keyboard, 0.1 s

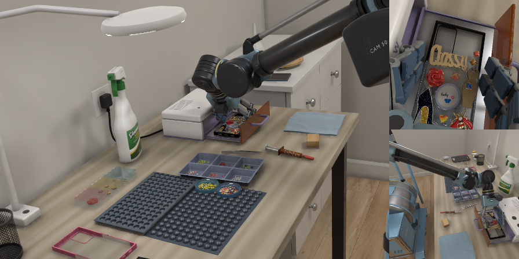R 74 582 1477, 31 77 57, 88 0 -48, 85. Camera 618, -4 38 92, 99 11 0

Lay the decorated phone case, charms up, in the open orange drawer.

> d1 r3 z12
